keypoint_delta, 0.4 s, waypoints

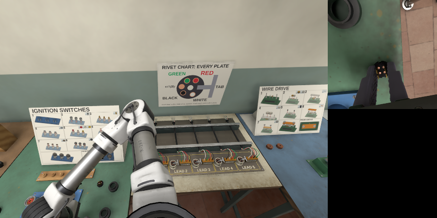R -321 661 82, -1 100 0, 17 1 -99, 17. Base. Camera 677, 0 66 75, 100 0 0

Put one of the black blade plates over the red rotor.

R500494501502499491499499509 B500500500
